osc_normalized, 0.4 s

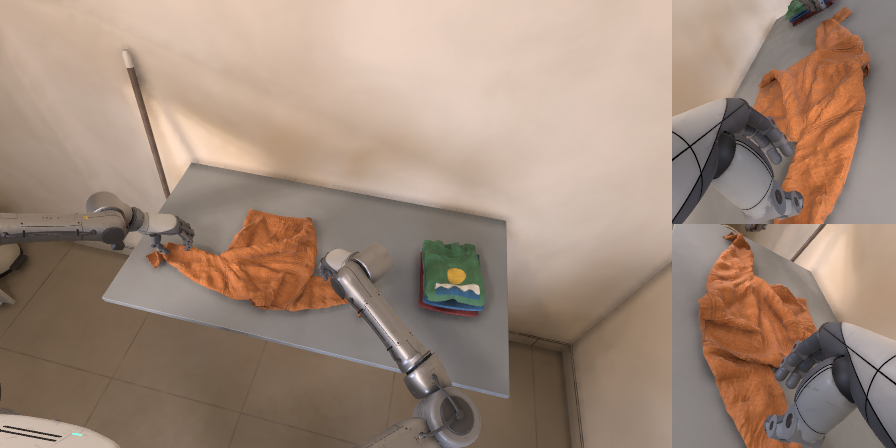R 660 -236 110, 0 0 -100, 58 82 0, 40, tips 14 23 134, 25 79 135, 7 79 136, -11 80 132. L 660 239 114, 1 -1 -100, -58 81 -1, 40, tips 14 -23 134, 25 -79 135, 7 -79 135, -11 -80 131. Base. Camera 99 -358 1104, 60 13 -79, 23 -97 1

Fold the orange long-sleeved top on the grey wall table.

[-0.127, 0.235, 0.075, -0.015, 0.004, -0.360, 0.23, 0.000, 0.000, 0.000, 0.000, 0.000, 0.000, 0.000, 0.000, 0.000, 0.000, 0.000, 0.000, -0.133, -0.286, 0.072, 0.018, 0.018, 0.350, 0.22, 0.000, 0.000, 0.000, 0.000, 0.000, 0.000, 0.000, 0.000, 0.000, 0.000, 0.000, 0.000, 0.000, 0.000, 0.000]
